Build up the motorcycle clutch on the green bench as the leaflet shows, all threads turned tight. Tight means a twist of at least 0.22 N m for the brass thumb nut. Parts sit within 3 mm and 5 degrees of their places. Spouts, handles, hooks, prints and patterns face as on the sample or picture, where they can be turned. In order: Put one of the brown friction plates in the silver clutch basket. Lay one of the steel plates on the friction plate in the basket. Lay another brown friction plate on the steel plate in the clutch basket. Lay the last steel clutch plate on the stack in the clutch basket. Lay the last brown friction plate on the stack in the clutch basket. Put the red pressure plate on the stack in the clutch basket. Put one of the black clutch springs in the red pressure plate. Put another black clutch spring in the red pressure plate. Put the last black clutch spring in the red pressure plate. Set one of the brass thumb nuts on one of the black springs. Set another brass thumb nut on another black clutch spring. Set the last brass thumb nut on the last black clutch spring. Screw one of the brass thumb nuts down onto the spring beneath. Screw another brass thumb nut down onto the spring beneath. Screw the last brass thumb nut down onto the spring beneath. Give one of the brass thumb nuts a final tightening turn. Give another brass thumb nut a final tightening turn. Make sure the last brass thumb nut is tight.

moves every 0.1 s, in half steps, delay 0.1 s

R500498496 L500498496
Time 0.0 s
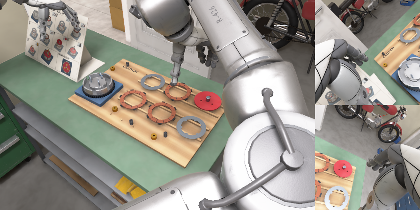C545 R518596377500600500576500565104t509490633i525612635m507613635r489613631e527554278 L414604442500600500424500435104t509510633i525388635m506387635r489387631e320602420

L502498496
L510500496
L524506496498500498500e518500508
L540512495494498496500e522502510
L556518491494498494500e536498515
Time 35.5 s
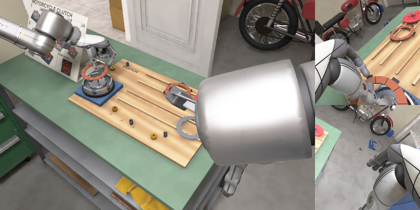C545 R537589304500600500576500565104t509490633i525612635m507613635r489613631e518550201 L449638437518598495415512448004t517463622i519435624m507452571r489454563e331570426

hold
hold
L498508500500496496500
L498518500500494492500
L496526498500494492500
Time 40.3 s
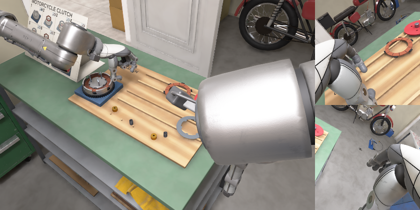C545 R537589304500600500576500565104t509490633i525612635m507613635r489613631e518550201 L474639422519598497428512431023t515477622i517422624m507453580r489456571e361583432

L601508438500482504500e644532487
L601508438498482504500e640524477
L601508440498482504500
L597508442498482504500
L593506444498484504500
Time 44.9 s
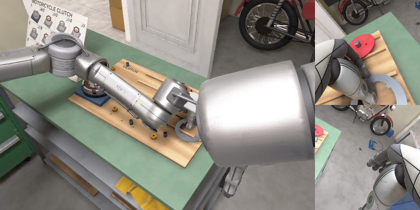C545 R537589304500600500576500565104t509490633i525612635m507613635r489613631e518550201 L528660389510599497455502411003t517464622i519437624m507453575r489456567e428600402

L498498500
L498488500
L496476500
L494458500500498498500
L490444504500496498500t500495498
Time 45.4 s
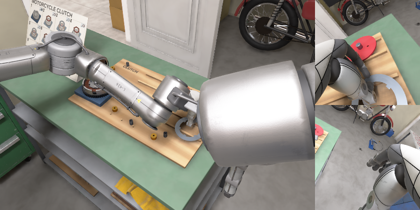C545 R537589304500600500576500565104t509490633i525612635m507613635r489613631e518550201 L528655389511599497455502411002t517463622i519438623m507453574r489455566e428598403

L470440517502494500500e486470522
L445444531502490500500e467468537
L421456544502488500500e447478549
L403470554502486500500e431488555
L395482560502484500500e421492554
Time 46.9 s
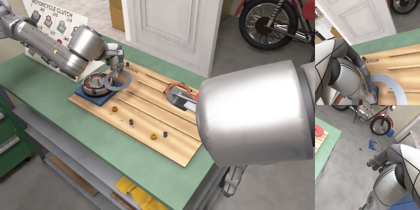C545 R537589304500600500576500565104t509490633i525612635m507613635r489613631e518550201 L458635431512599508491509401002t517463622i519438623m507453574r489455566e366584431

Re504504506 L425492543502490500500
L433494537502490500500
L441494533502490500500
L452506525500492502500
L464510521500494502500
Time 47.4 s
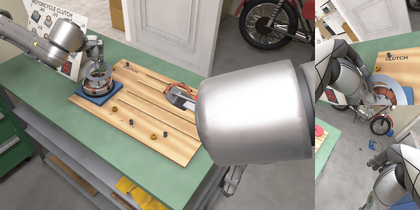C545 R536589304500600500576500565104t509490633i525612635m507613635r489613631e518551201 L441635440511599510499511401002t517463622i519438623m507453574r489455566e349579431

L480516512
L492518504t500495498i500503500
L498512498
L498504498
Li500504498
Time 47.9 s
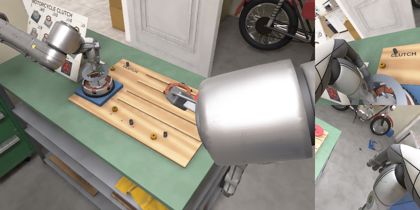C545 R537589304500600500576500565104t509490633i525612635m507613635r489613631e518551201 L439639442510599511501511401002t517463622i519438624m507453574r489455566e347581431

hold
L498500498
L496506496502496500500
L494514496504492500500
L494522496502492500500
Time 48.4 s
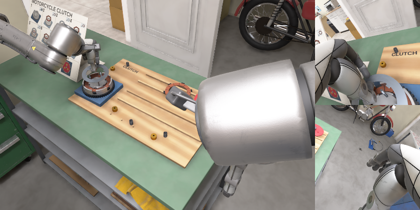C545 R536589304500600500576500565104t509490633i525612635m507613635r489613631e518551201 L438640442510599512503512401002t517463622i519438624m507453574r489455566e348582431

L496528498502494500500
L500526498502496500500
L500520498
hold
hold
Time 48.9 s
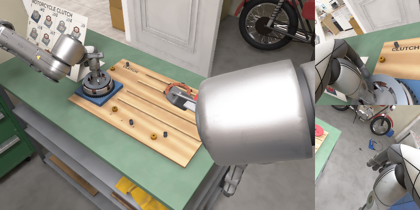C545 R537589304500600500576500565104t509490633i525612635m507613635r489613631e518551201 L438646442509599514507513401002t517463622i519438624m507453574r489455566e350587431

L498498500
hold
hold
L498498498
hold
hold
L498498498
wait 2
L500502500496502498500
L500504500492504498500
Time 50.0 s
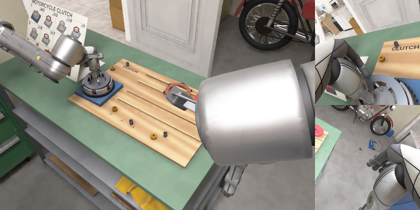C545 R537589304500600500576500565104t509490633i525612635m507613635r489613631e518551201 L438647441510599513506512401002t517463622i519438624m507453574r489455566e349587431

L498506500494502498500
L498506500
L498506500
L498506500500498500500
L498506498
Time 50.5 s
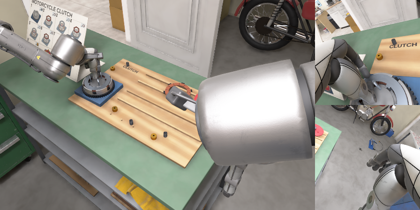C545 R537589304500600500576500565104t509490633i525612635m507613635r489613631e518551201 L438649442511599510506509401002t517463622i519438624m507453574r489455566e348587430

L498504498500502500500
hold
hold
Lt500497499i500503499
Lt500499500i500501500
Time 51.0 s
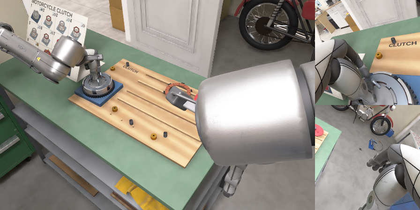C545 R536589304500600500576500565104t509490633i525612635m507613635r489613631e518551201 L438650442511599510505509401002t517463622i519438623m507453574r489455566e348588430

Lt500501500i500499500
hold
Lt500502500i500498500
hold
Lt499504500i499496500
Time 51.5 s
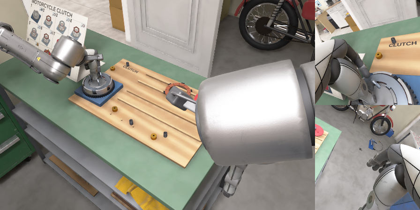C545 R537589304500600500576500565104t509490633i525612635m507613635r489613631e518551201 L438650442511599510505509401004t517465622i519437623m507453574r489455566e348588430

L500500500t499506500i498490500m500500502r500501502
Lt499507500i498488500r500501503
Lt499504500i498488501m500501504r500501504
Lm499500504
Li500501500r500500502
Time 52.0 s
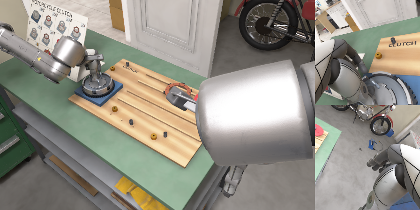C545 R537589304500600500576500565104t509490633i525612635m507613635r489613631e518551201 L438650442511599510505509401017t516472622i517423624m507454578r489456570e348588430

L498496498
L498482498m500500501r500500501
L498464498t500503500i500499500
L504446498500502500500t499506500i499495500
L514438498500504500500t499508500i499493500e512466504
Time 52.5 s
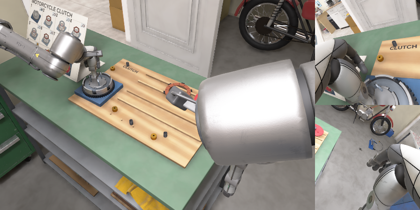C545 R536589304500600500576500565104t509490633i525612635m507613635r489613631e518551201 L439643441511599510505509401019t516474622i517424624m507453580r489456571e348585431

Re504502504 L546448497498508500500
L580464494498512500500i500498500
L604486492498516500500
L614506490498518498500
L618512490498518498500
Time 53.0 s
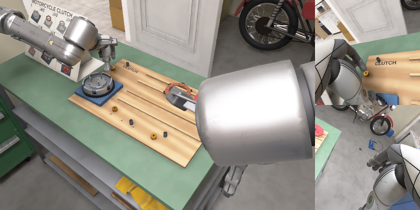C545 R537589304500600500576500565104t509490633i525612635m507613635r489613631e519551201 L461636440512599506493507401028t515480622i517419624m507453580r489456571e365583432

L618516490498516498500
L618516490498516498500
L616516490498518498500e596520478
L610514492498516496500e593514474
L604514492498516496500e583512472
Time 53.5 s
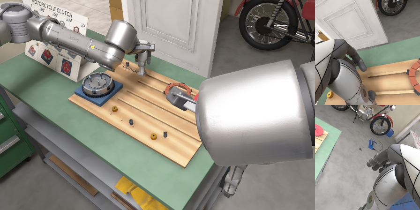C545 R537589304500600500576500565104t509490633i525612635m507613635r489613631e519550201 L493641437512599501478504403028t515480622i517419624m507453580r489456571e392588426

L594512492500514496500e577512469
L584514494500512498500e571512467
L574516495500512498500
L562520495500510498500
L546524497500508498500
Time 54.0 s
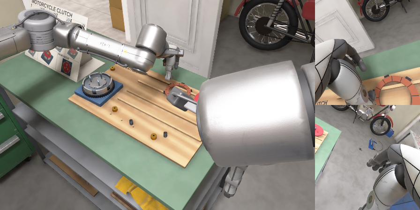C545 R537589304500600500576500565104t509490633i525612635m507613635r489613631e518551201 L515645435512599498467502406028t515480622i517419624m507453580r489456571e410591418

L530528499500506498500
L514530500
L502528502
L496516500500500498500
hold
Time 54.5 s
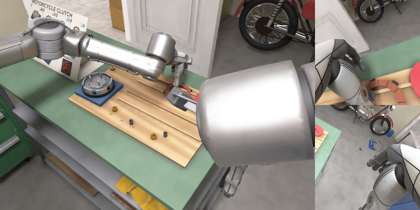C545 R537589304500600500576500565104t509490633i525612635m507613635r489613631e518551201 L520652435513599498464502407028t515480622i517419624m507453580r489456571e414595415

hold
hold
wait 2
L496498502
hold
L498498502
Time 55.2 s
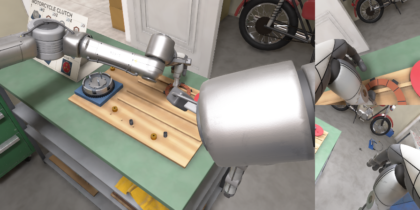C545 R537589304500600500576500565104t509490633i525612635m507613635r489613631e518551201 L520652435513599498464503407028t515480622i517419624m507453580r489456571e413595415

hold
hold
L496510500
L496522500
L496528500
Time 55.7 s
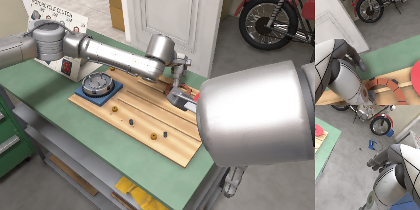C545 R537589304500600500576500565104t509490633i525612635m507613635r489613631e518551201 L520655435513599497464502407028t515480622i517419624m507453580r489456571e413597415

L496526500
L496522500
L496514498e502502496
L494506492e502500498
L490500486
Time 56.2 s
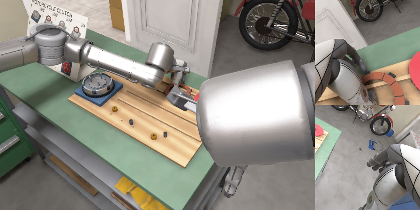C545 R537589304500600500576500565104t509490633i525612635m507613635r489613631e518551201 L519660434513599498464503407028t515480622i517419624m507453580r489456571e413599414

hold
hold
L498498500
Lt500496500i500504500
Lt501494500i500505500
Li501505500
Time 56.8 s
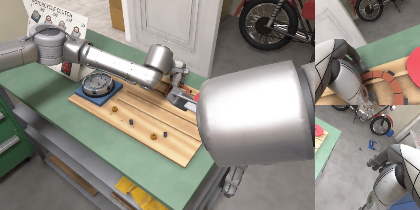C545 R537589304500600500576500565104t509490633i525612635m507613635r489613631e518551201 L519660433513599498464503407025t515478622i517421624m507453580r489456571e413599415

Lt501495500i501505500
Lt501496500i501505500
Lt501495500i501505500
Lt501495500i500505500
Lt501495500i500505500
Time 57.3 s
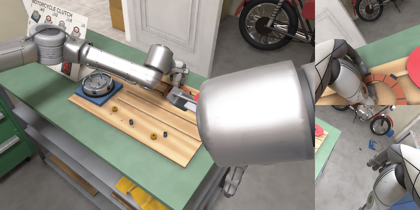C545 R537589304500600500576500565104t509490633i525612635m507613635r489613631e518551201 L519660433513599498464503407014t516470622i518428624m507453580r489456571e413599415

Lt501495500i500505500
Lt501495500i501505500
Lt501495500i501505500
Lt500498499i500502499
Lt501494498i501506497m500500498r500500498
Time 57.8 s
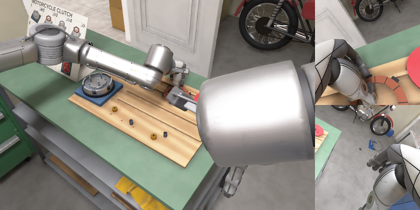C545 R537589304500600500576500565104t509490633i525612635m507613635r489613631e518551201 L519660433513599498464503407005t517465623i519433625m507453580r489456571e413599415

Lt501490496i502510494m500500496r500500497
Lt501489496i502511494r500500497
Lt501492498i501508497m500500497r500500497
Lt500496499i500504499m500500497r500500497
Lt500496499m500500497
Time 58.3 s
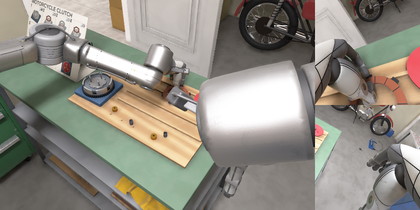C545 R537589304500600500576500565104t509490633i525612635m507613635r489613631e518551201 L519660433513599498464503407003t517463622i519435623m507453576r489456567e413599415

Lt500496499m500499498r500499498
L498494500
L498482500
L496464500500502500500
L490446500500506500500
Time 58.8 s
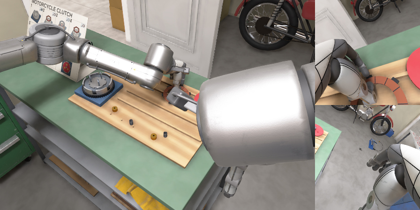C545 R537589304500600500576500565104t509490633i525612635m507613635r489613631e518551201 L519658433513599497464502407004t517464622i519435623m507452573r489455565e412597415

L472438501500512500500
L446438503500518498500t500495498m500500501r500500501e437460541
L414448506500524498500
L390460508500528500500
L378472508500532500500
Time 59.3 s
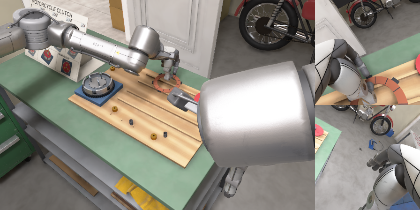C545 R537589304500600500576500566104t509490633i525612635m507613635r489613631e518551201 L505643434514599497450504414004t517464622i519435623m507452574r489455566e392588427

L374476508500532500500
L376480506500532500500e368462521
L382482506500530500500e372462510
L392484506498528500500e382462500
L400484506498526500500
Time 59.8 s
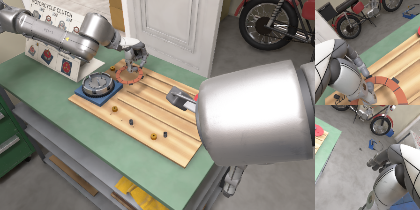C545 R537589304500600500576500565104t509490633i525612635m507613635r489613631e518550200 L473637436514599495428506431004t517464622i519435623m507452574r489455566e356580432

L412488504498522500500
L422490505500520500500
L434496505500516500500
L444504503498514502500
L460512501498510502500
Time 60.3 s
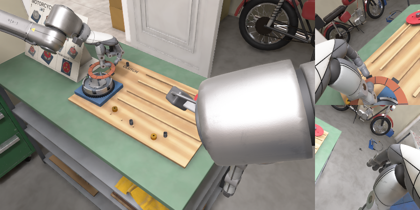C545 R536589304500600500576500565104t509490633i525612635m507613635r489613631e519550201 L452635437513599493416507446004t517464622i519435623m507452574r489455566e335572428

L480520500500506500500
L494518498
L500508500
hold
L498498498t501494498i500503500
